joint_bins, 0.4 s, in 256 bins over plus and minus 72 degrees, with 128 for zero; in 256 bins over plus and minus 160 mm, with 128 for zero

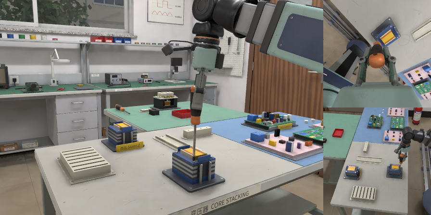R joints -7 108 22 22 5 -104 -45, 539 81 232, 6 9 -99, 80 -60 0, 32. Torso joints 611. Base. Camera 25 510 343, 83 -52 -19, -53 -85 2

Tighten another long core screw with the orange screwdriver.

124 128 127 127 119 129 208 0 128 128 128 128
